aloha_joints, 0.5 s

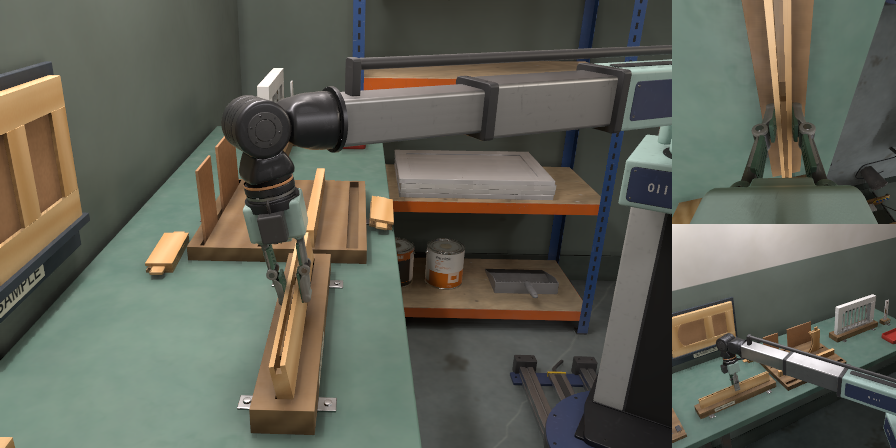R joints 32 91 218 196 4 -100 -63, 767 -428 43, -10 15 -98, -51 84 18, 17. Torso joints 591. Base. Camera 1361 23 441, -78 -50 -38, -54 84 0
[0.558, 1.583, 0.218, 0.196, 0.074, -1.752, -1.095, 0.18, 0.591, 0.000, 0.000, 0.000]

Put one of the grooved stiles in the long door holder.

[0.542, 1.577, 0.203, 0.181, 0.025, -1.627, -1.081, 0.00, 0.591, 0.000, 0.000, 0.000]
